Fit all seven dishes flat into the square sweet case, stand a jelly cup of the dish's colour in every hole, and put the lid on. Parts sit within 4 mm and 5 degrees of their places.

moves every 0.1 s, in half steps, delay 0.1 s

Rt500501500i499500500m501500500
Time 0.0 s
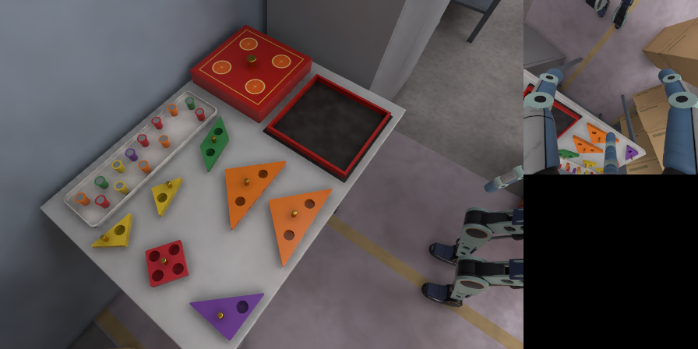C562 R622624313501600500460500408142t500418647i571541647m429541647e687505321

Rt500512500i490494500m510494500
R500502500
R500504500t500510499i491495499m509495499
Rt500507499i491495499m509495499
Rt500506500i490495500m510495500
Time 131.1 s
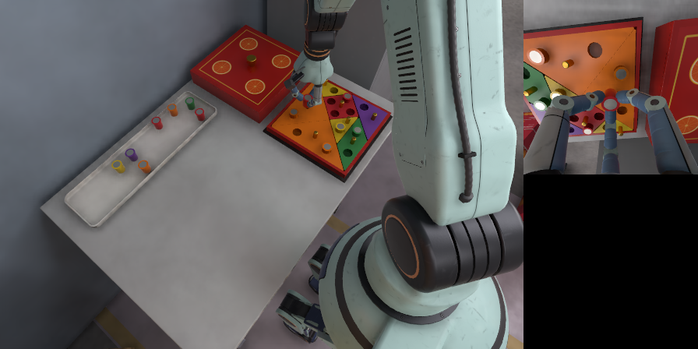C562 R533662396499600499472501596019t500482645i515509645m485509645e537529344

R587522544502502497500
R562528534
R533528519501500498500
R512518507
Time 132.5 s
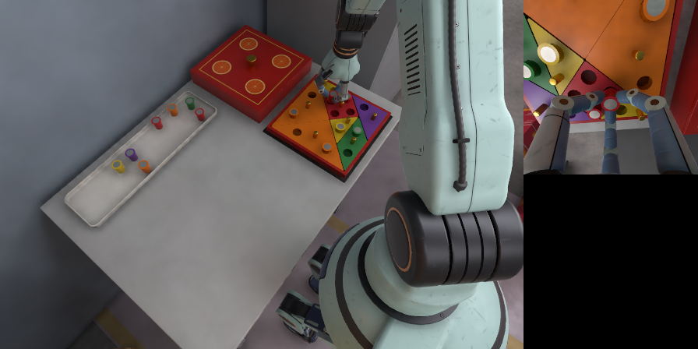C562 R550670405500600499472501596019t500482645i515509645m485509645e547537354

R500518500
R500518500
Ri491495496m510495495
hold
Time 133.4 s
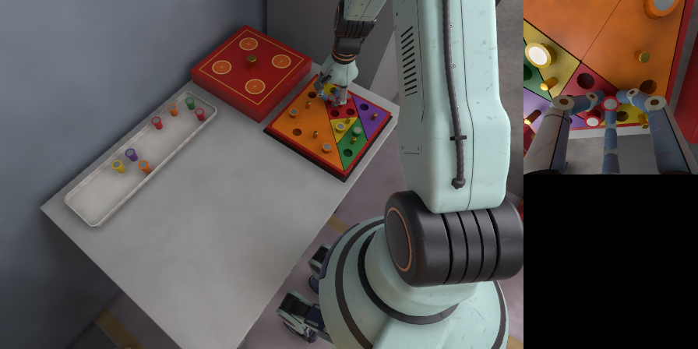C562 R550674405500600499472501596020t500481645i516509645m485509645e547540356

R500498500t500496500i504502500m497502500
R500496500m497502500
R500492500i503502500m497502500
R500482500t500498500i503502500m497502500
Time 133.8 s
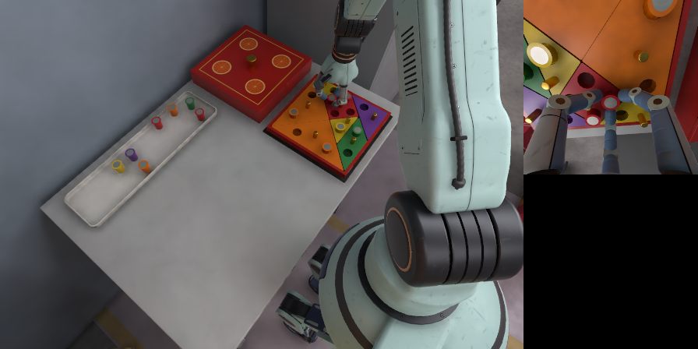C562 R550673406500600499472500596028t500477645i519511645m482510645e547540355

R494468498t500498501i503502501m497502501
R471454489t500497501m497502501
R443448480t500498501m499501501
R419460475t500503499i496498499m504498499
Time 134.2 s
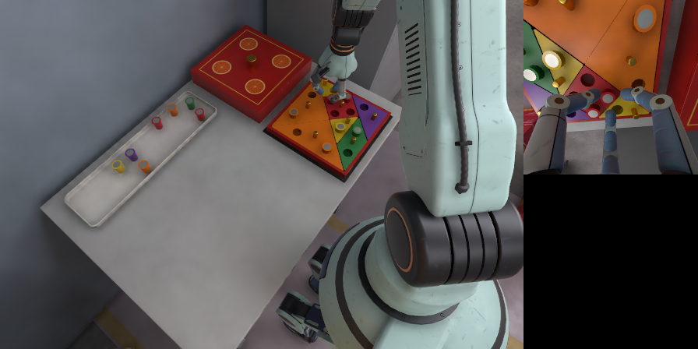C562 R546665404500600500472500596035t500475646i522512646m478512646e546535352

R405478470t500500501i500500501m500500501
R399492468t500503499i496498499m504498499
R398498467t500499501i501501501m498501501
R398500467t500499500
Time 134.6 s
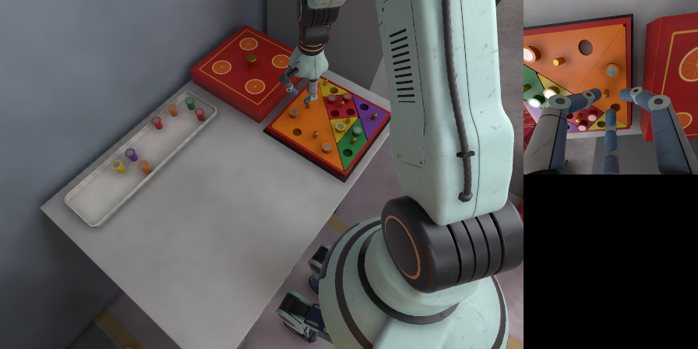C562 R525661397500600500472500596030t500476646i520511646m480511646e536530345

R399500468
R399500468
R399500468
R399500468
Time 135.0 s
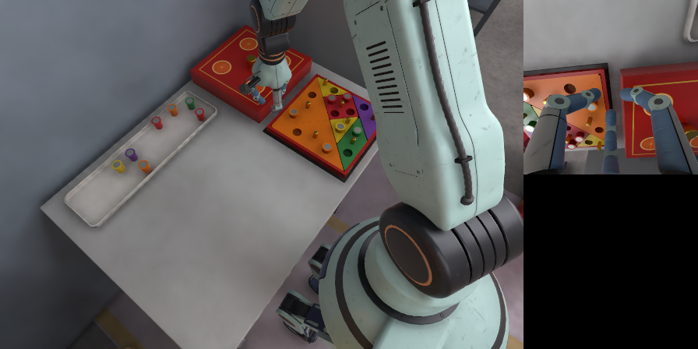C562 R503661390501600500472501596034t500475646i521512647m479512647e525531340

R399500468
R401500466
R398500467
R399500468
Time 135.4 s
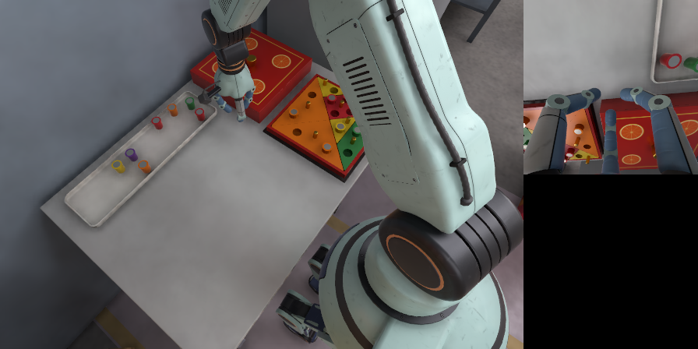C562 R481661383501600500472501596034t500475646i521512647m478513647e515533336

R399500468
R401500466
R401500466
R401500466
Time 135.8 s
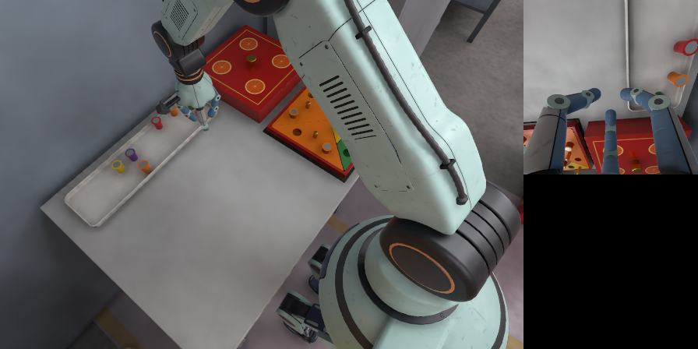C562 R459661376501600500472501596034t500475646i521512647m478513647e504538332

R398500467
R399500468
R399500468
R401502466
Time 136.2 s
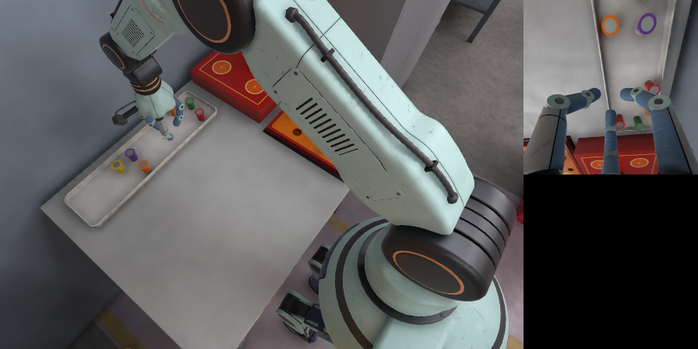C562 R437661369501600500472501596034t500475646i521512647m478512647e494545328

R401508466
R405522470
R420536473
R452540484
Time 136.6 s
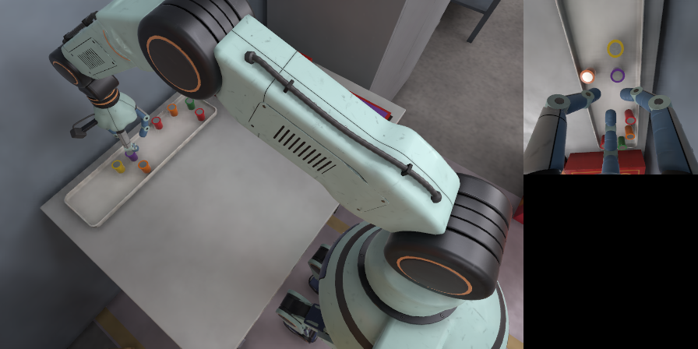C562 R416664362501600499472501596034t500475646i521512647m478512647e484559325

R482536494
R497520500
hold
hold
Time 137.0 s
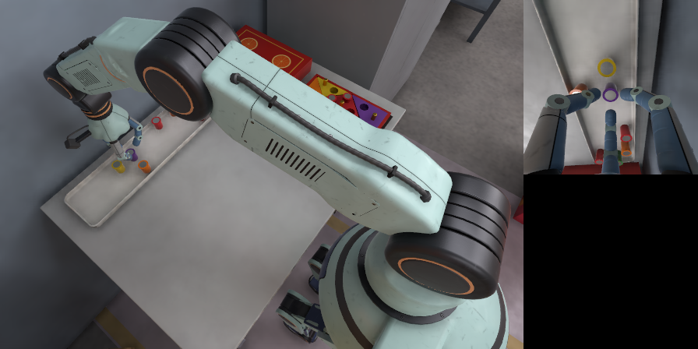C562 R412670361501600500472501596034t500475646i521512647m478512647e479568324

hold
hold
R501506498
R500514497
R500518497
